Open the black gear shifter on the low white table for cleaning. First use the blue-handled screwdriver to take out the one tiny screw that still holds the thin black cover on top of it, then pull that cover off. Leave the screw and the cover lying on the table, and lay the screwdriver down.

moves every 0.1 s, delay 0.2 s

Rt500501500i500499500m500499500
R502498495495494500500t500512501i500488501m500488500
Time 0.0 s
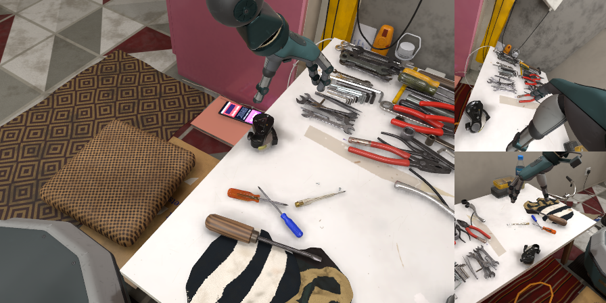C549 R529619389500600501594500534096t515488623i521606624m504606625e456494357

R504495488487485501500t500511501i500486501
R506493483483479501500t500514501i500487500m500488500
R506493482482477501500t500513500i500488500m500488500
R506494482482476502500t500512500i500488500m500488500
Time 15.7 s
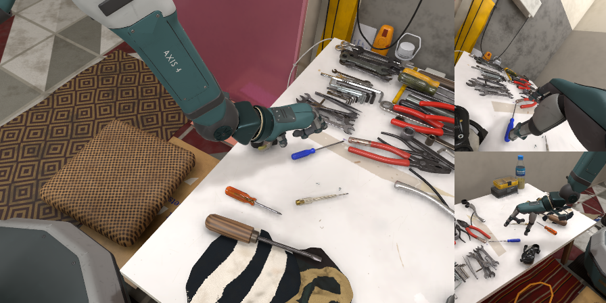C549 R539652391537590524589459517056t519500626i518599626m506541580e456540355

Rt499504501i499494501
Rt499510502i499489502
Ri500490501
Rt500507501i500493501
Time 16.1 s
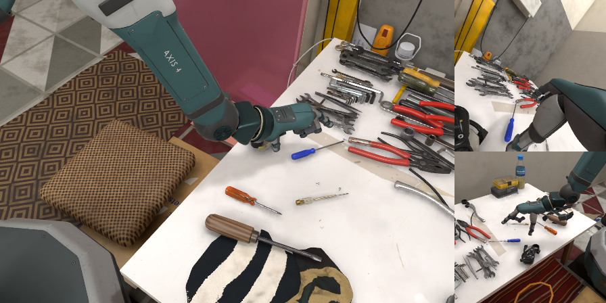C549 R539652391537590524590459517070t516489623i515604624m506543575e456540355

Rt500504500i500494500
Ri500494498
Rt500503500i500495497
Rt500503499i500495492
Rt500503499i500496492
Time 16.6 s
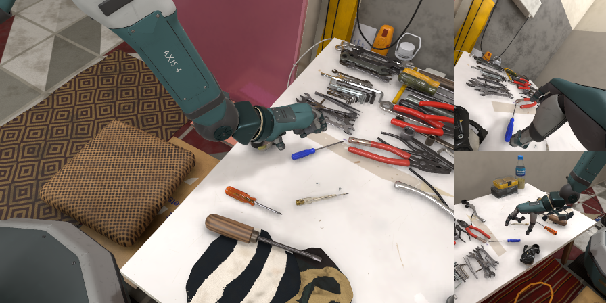C549 R539652391537590524590459517053t515500625i515591625m506543575e456540355

Rt500504496i500496492
Rt500505493i500496493
Rt500504493i501496493
Rt500505492i501496494
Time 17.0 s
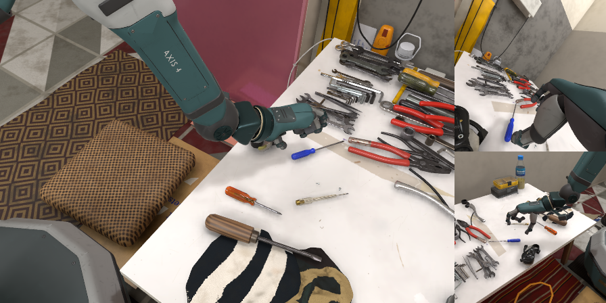C549 R539652391537590524590459517044t515504623i515583616m506543575e456540355

Rt500505492i501496497
Rt500505493i500496499
Rt500504494i500495500
Rt501504496i501495500
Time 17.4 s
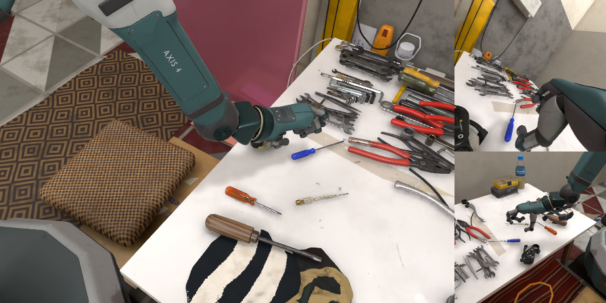C549 R539652391537590524590459517033t515512612i516577608m506543575e456540355

Rt501503497i501495500
Rt501504499i501495500
Rt500505499i500495500
Rt500505500i500495500
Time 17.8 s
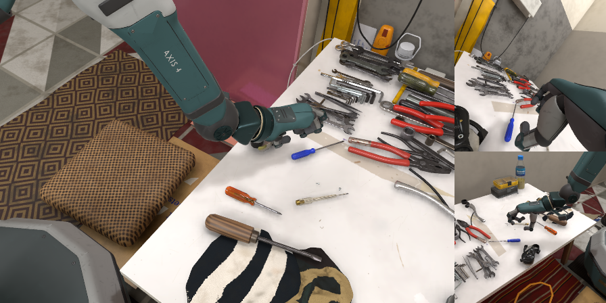C549 R539652391537590524590459517025t516517607i517571608m506543575e456540355

Ri500495500
Rt501503500i501495500
Rt501504500i501495500
Rt501504500i501495500
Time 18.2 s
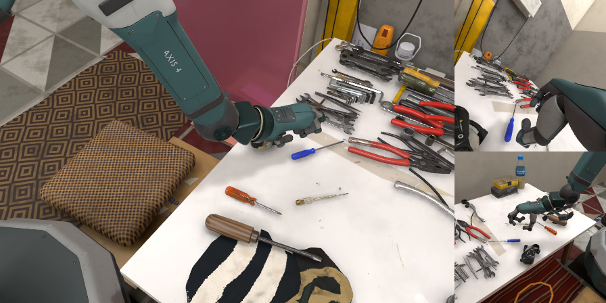C549 R539652391537590524590459517017t516522607i517565608m506543575e456540355

Rt500505500i500495500
Rt500505500i500495500
Rt500505500i500495500
Rt501504500i501495500
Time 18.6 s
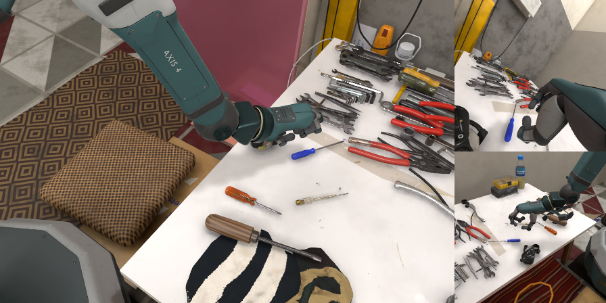C549 R539652391537590524590459517009t517527607i518559608m506543575e456540355

Rt501504500i501495500
Rt500504499
Rt500505499i500497499
hold
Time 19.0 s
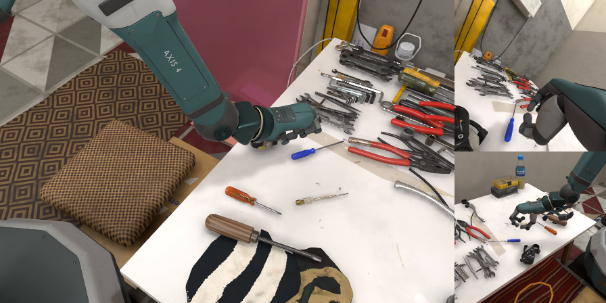C549 R539652391537590524590459517000t518533607i519553608m507543575e456540355

Rt500504500
Rt500504500
Rt500504500
Rt500504500
Rt500504500
Rt500502500i500501500
Rt500498500i499504500
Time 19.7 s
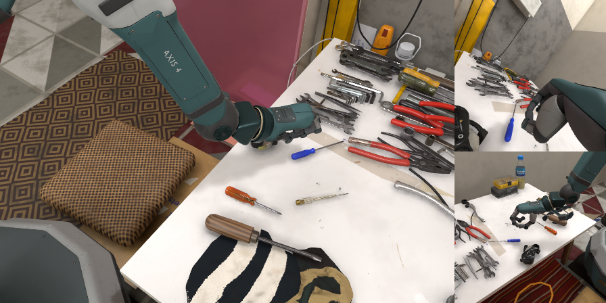C549 R539652391537590524590459517000t518540607i519552608m507543575e456540355

Rt500494500i499507500
Rt500494500
Rt500496499
hold
hold
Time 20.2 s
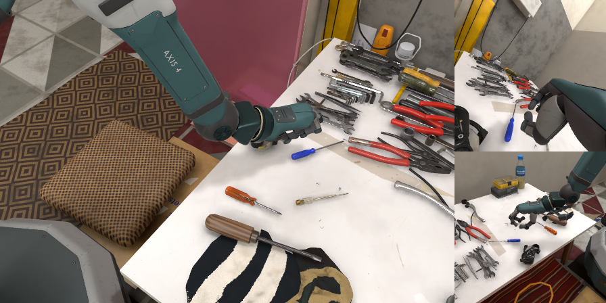C549 R539652391537590524590459517001t517535607i518559608m507543575e456540355

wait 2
Rt507502509m499496503
Rt506506508m499501508
Rt506506508m499501508
Rt506510504m500501508
Rt505512501m500500506
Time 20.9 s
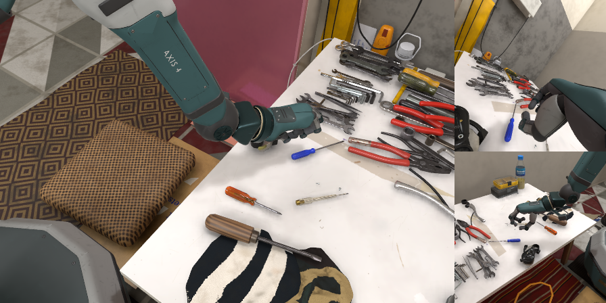C549 R539652391537590524590459517000t522536613i518559608m506541578e456540355

Rt505511501m500499506
Rt503506501i500500499m500500506
Rt503501502m500500506
Rt502498502m500500506
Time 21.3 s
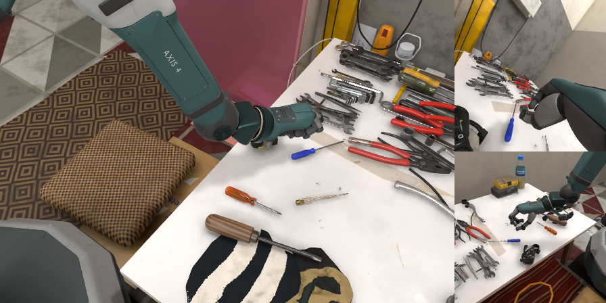C549 R539652391537590524590459517000t528549616i518560608m506542587e456540355

Rt502498502m500500505
Rt501498502m500500505
Rt501499501m499500505
Rt494499501m500497504
Rt501499501m500501506
Rm500502506
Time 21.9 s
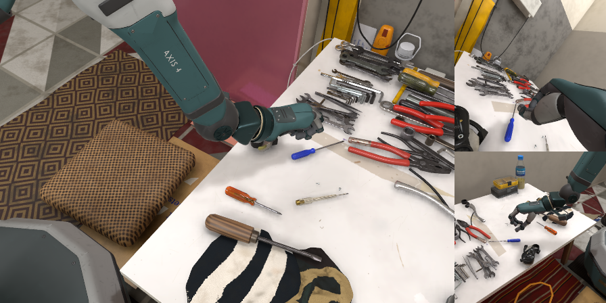C549 R539652391537590524590459517000t532548620i518560608m506541598e456540355

Rt502499500m499503507
Rt502499500m499502506
Rm500502505
Rt502499501m500503506
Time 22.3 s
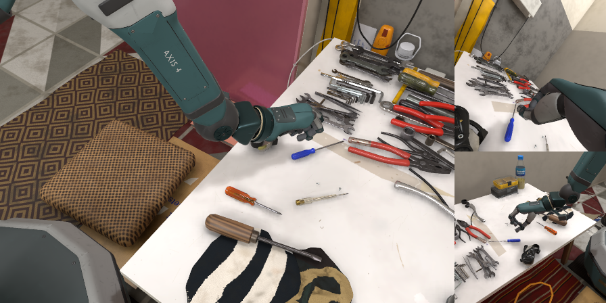C549 R539652391537590524590459517000t532546621i518560608m505542606e456540355

Rt504499500m500503506
Rt506499499m500503506
Rt506500499m500504505
Rt506500499m500504505
